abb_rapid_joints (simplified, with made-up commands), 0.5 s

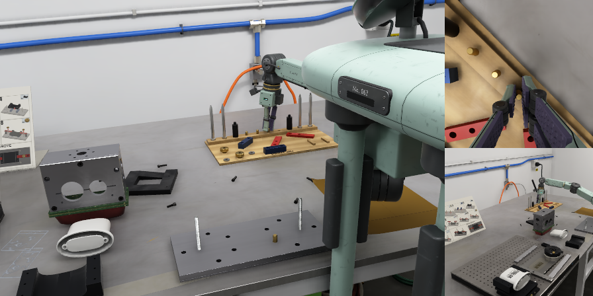R joints 26 105 -93 45 -73 91 -25, 923 -10 44, 10 10 -99, 70 -71 0, 9. Torso joints 613. Base. Camera -477 496 516, 91 -21 -35, -25 -97 -6
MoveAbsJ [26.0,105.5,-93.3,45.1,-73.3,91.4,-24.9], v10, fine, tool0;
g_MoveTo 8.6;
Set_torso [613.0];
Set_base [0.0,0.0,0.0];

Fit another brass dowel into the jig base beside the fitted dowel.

MoveAbsJ [32.6,109.0,-89.0,58.4,-70.3,93.6,-28.3], v150, fine, tool0;
g_MoveTo 0.0;
Set_base [0.0,-0.1,0.0];
